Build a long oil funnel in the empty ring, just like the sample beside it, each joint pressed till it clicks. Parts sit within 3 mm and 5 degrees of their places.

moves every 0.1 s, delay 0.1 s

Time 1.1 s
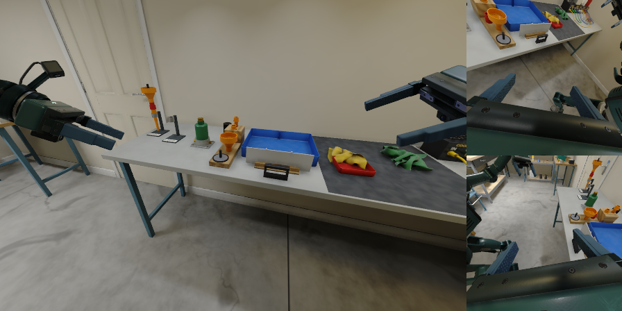C529 R569524322416548524513474596110e632542250 L435538332578557526544480412110e377553261 E489529

hold
R500498500 L500498500
R500494500e500494500 L500494500e500494500
R500488500e500487499 L500488500e500488500
R500483500e500482499 L500483500e500482500
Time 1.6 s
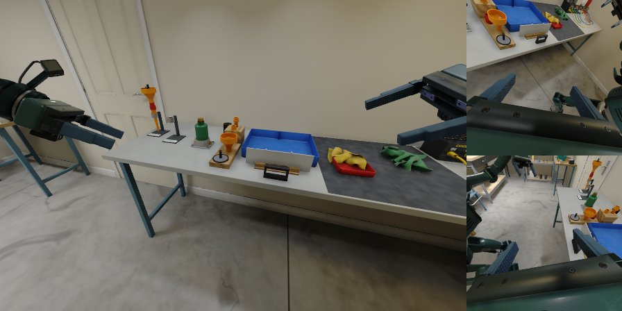C529 R569523322416548524513474596110e632541251 L435537332578557526544480412110e378553261 E489529

R500479500e500481501 L500479500e500479501
R500475500e499481504 L500475500e501478502
R500478500e500482503 L500478500e501480501
R500480500e500481501 L500480500e500480500
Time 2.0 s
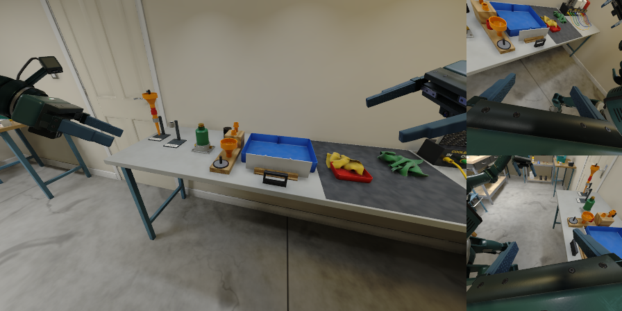C529 R569522322416548524513474596110e632542252 L435536332578557526544480412110e378552262 E489529

R500479500e500479500 L500480500e500480500
R500479500e500479500 L500479500e500479500
R500481500e500479499 L500480500e500480500
R500480500e500480500 L500480500e500480500
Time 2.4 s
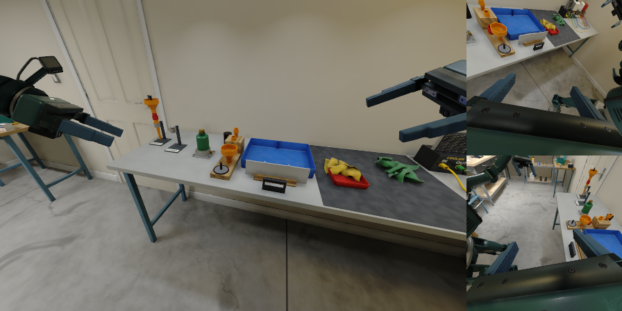C529 R569522322416548524513474596110e632542252 L435536332578557526544480412110e378552262 E489529

R500481500e500480500 L500481500e500481500
R500480500e500480500 L500480500e500480500
R500481500e500480499 L500481500e500480499
R500479500e500479500 L500479500e500479500
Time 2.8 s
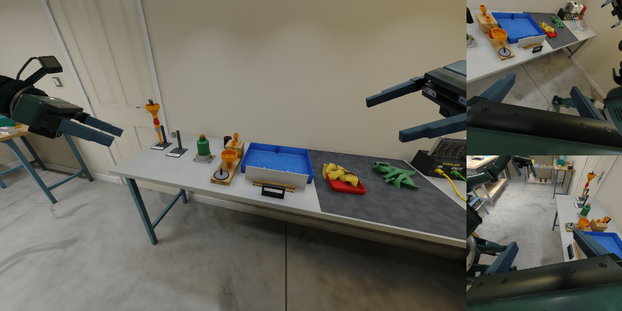C529 R569522322416548524513474596110e632542252 L435536332578557526544480412110e378552262 E489529

R500478500e500478500 L500478500e500478500
R500477500e500477500 L500477500e500477500
R500478500e500477499 L500478500e500478499
R500479500e500477499 L500479500e500478499
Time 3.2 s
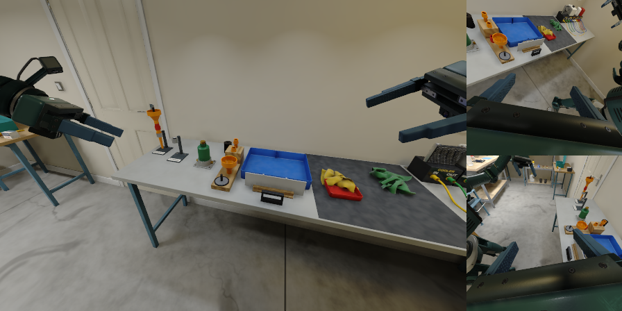C529 R569522322416548524513474596110e632542252 L435536332578557526544480412110e378552262 E489529

R500481500e500477497 L500481500e499479498
R500486500e501479495 L500486500e499483498
R500491500e500487497 L500491500e500491499
Le500496500
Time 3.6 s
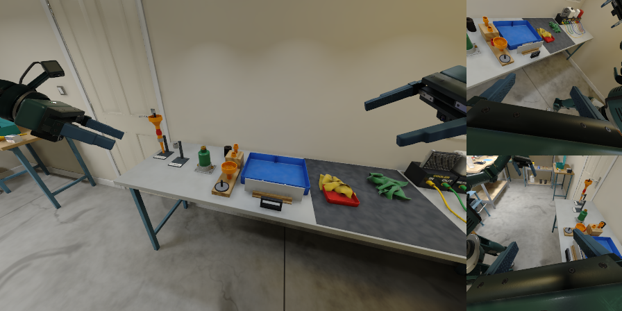C529 R569524322416548524513474596110e632542250 L435538332578557526544480412110e378554261 E489529

hold
L500499500
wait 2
B501501499
B505503495
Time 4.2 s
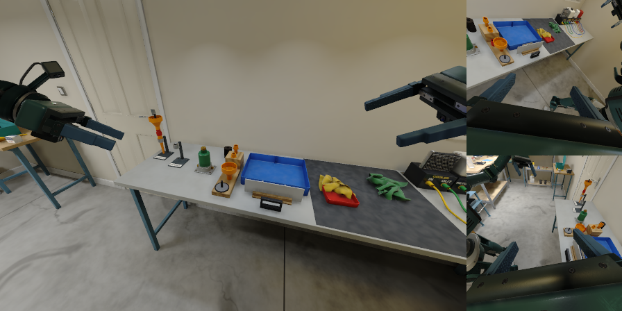C529 R569524322416548524513474596110e632542250 L435538332578557526544480412110e377553261 E489529

B513508489
B522513481
B531518474
B538522467
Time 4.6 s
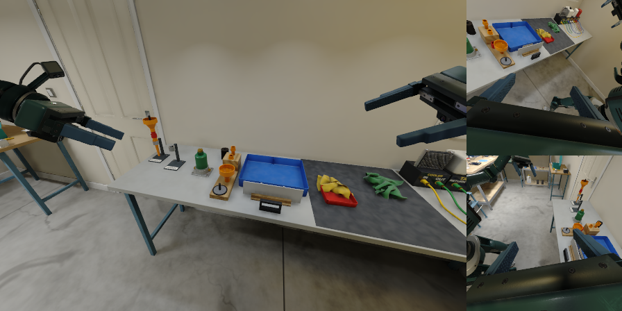C529 R569524322416548524513474596110e632542250 L435538332578557526544480412110e377553261 E489529

B545525461
B551528457
B555530454
B558532451
